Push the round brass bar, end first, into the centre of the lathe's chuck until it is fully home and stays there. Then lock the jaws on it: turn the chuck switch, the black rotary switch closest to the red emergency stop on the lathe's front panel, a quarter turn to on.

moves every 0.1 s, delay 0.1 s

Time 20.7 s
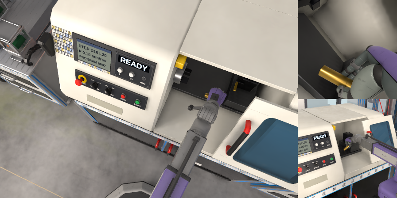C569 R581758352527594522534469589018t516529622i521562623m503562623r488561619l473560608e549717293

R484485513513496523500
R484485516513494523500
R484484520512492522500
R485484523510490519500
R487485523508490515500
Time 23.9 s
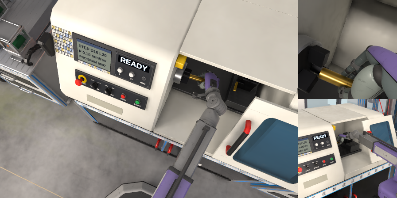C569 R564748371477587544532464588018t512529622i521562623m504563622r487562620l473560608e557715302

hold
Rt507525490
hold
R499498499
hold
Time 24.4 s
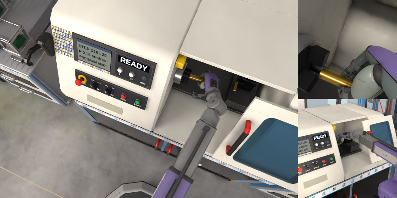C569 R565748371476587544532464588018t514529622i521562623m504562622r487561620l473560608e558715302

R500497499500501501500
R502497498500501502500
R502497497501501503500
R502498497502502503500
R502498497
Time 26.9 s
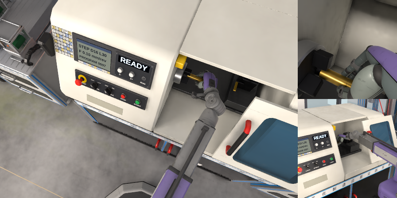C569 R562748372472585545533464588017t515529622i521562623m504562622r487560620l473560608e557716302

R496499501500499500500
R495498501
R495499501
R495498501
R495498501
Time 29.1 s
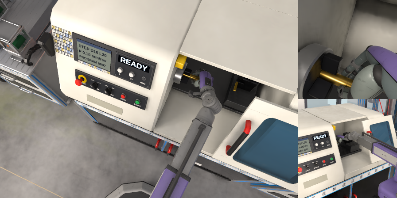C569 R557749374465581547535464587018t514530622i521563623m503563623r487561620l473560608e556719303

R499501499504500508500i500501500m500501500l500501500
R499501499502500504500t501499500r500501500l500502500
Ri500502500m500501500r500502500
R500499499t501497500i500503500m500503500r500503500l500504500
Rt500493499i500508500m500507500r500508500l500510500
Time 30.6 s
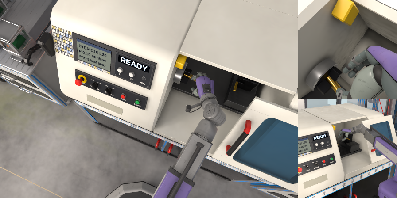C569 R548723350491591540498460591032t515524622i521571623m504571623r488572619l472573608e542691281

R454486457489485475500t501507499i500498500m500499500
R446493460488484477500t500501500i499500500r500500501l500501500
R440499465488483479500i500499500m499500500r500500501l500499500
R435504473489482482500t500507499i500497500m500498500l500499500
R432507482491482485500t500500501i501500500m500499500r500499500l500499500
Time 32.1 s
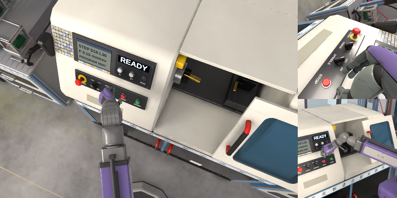C569 R457732340543574552412520543027t515527622i521569623m504569623r488569620l472571608e462692281

R451519514508480479500
R454519512508480479500
R460518509507482479500
R467516508506485482500
R475514507505489486500
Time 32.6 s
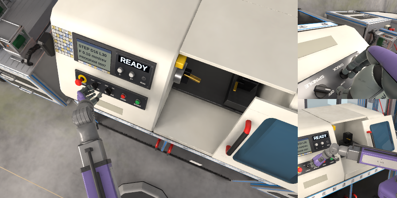C569 R434740348545549575415549519027t515527622i521569623m504569623r488569620l472571608e441702284

R483511506504492490500
R492506504502495494500
R498502501
hold
hold
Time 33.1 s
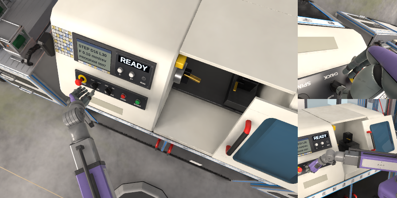C569 R427744350543540581421559513027t515527622i521569623m504569623r488569620l472571608e437706285

hold
hold
hold
R502499500
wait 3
R503502506
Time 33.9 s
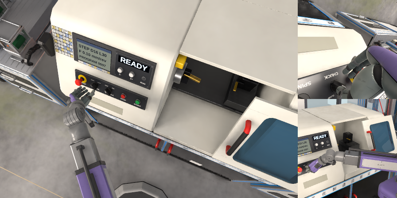C569 R428744350543540581420559513027t515527622i521569623m504569623r488569620l472571608e437706285

R505505512t500502500m500499500r500497500l500499500
R507507515t500505500i500496500m500496500r500494500l500496500
R507507514t500505500r500494500
R506505511t500505500i500496500m500496500r500494500l500496500
R504504508t500505500i500496500m500496500r500494500l500495500
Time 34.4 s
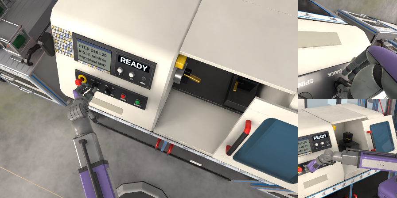C569 R430748357543540581421559513018t515532622i521565623m504565623r488563620l472567608e439709291

Rt500504500i500496500m500496501r500494500l500494500
R502500501t500504500i500496499m500496500r500494500l500494500
Rt500504500i500496499m500495500r500494500l500494500
Rt500499500m500494500r500499499l501494499
R501499499i500500501m500499500l501494499
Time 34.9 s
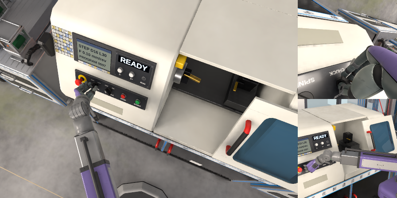C569 R431748358543540581421559513009t515535623i521559622m504560623r487556620l472558608e439709293

R501499499501501501500m500500499
R501499499504505509500
R500499499508510518500i500498500
R500499500511515527500i500496499
R499499500514518532500i500495499m500499500
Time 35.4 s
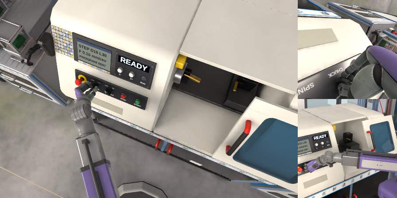C569 R431748358544542579412539528011t515533622i521558622m504562623r487557619l473554607e441713289

R499499500514518532500i500496499
R500498500514517531500
R500498500513515528500t500506498i500499500m500497499l500501500
R500499500512514525500t502517494i499493498m500494498r500498499
R500499500511513524500t503527488i499487495m500491496r500497499
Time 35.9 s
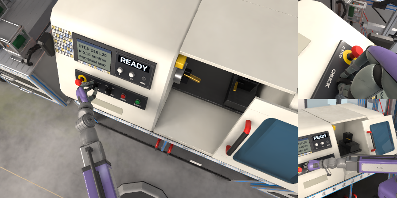C569 R430748359544547576419485556008t515535622i521556621m504562624r487557619l473555607e442723283

R500499500510513524500t504529486i499484494m500489495r501496499
R500498500511514525500i499483493m501489495
R500498500512515527500l500499500
R500497500512514526500r500497499
R500497500511513523500
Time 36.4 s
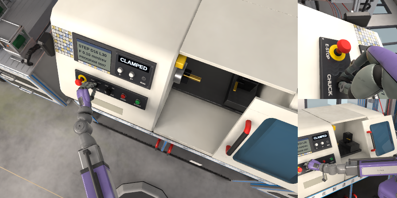C569 R430748359540552576450444565006t516537622i521556621m505561623r488555619l473554607e437731280

R500498499508509515500
R500498499
hold
R500498499500500500500
hold
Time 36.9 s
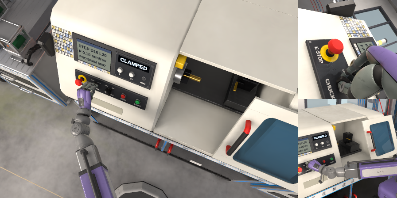C569 R429748359539552576463433565005t516537622i521556621m505559622r488553618l473554607e434733280

Rt501517493i499489496m500495498
R500498497499499498500t500503499i500498500m500499500r500501500
Rt500499500i500501500m500501500
R500498497r500501500l500501500
R500498498500500499500i500500499m500501500r500501500l500502500
R500499498t500500499i500501500m500501500r500502500
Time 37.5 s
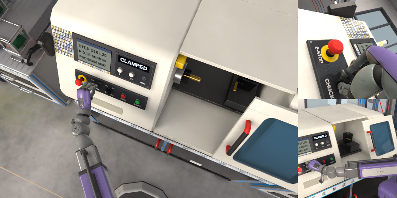C569 R429748359539552576461435565009t516535622i521558622m505561623r488555619l473555607e435733280

Rt500496500i500504501m500504500r500504500l499505500
Rt500491500i500510501m500508500r500510500l498511501
R499498497t499490500i500511501m500510500r500516501l500513501
R497495492499499499500i500508500m499506500l500510501
R494490483498498497500t499497500r500506500l501507500
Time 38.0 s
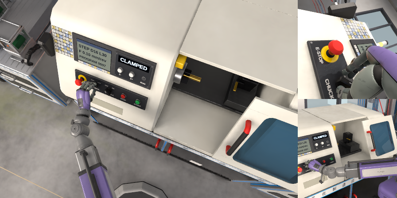C569 R428747357539552576460435565029t515526622i521569623m505571623r487570619l472569608e434732279

R490484472498497495500m500499500
R488481467498497494500m500499500r500499500
R488481467498497495500
R491486475498498496500
R495492487
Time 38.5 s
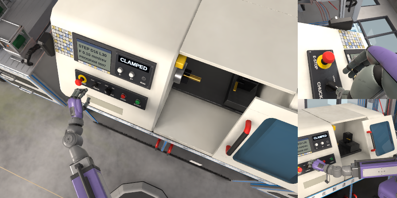C569 R423739343540551576452441565030t515525622i521570623m504570623r488571619l472572608e432724266

hold
hold
hold
R501499499
hold
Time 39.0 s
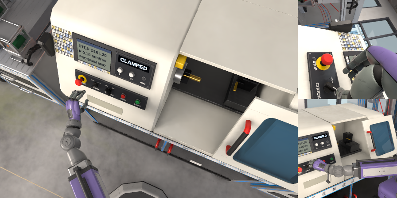C569 R422739342540551576451442565030t515525622i521570623m504570623r488571619l472572608e432723265

hold
hold
hold
hold
hold
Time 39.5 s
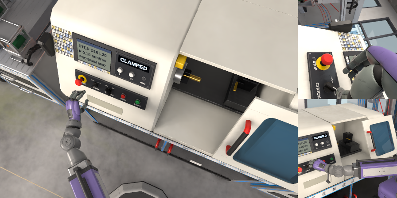C569 R422739342540551576451442565030t515525622i521570623m504570623r488571619l472572608e432723265

done
